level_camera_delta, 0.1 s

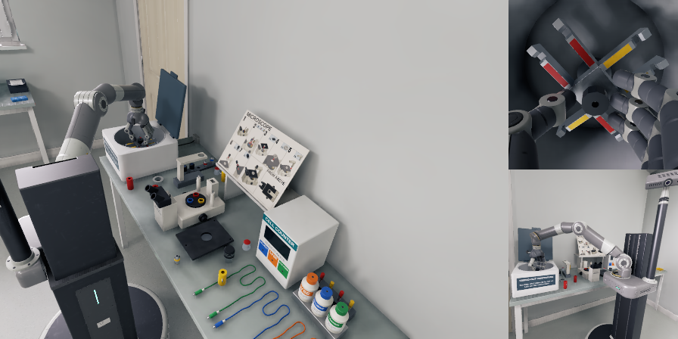R -550 907 1538, 0 100 0, 100 0 -9, 42, tips 0 -33 176, 30 32 178, 0 31 178, -30 31 178. Base. Camera 1844, 7 56 83, 99 -12 0

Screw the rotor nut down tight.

R501500499500448500499t500500500i500500500m500500500r500500500 B500500500
